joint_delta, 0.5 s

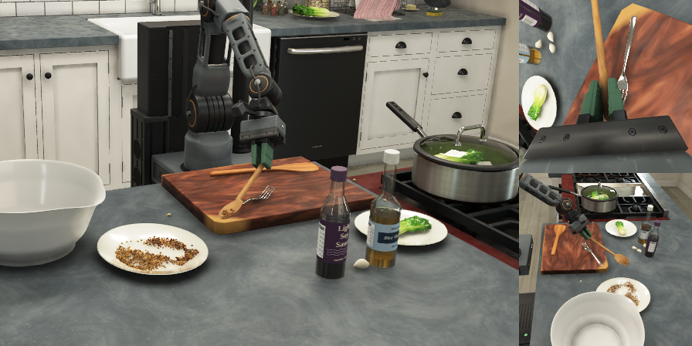R joints 5 3 123 -50 21 -88, 515 -96 1041, 59 -34 -73, -72 -62 -30, 11. Torso joints 470. Camera 2032 -1020 1638, -81 49 -33, 50 86 5

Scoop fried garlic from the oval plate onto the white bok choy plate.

R346503496454541541489
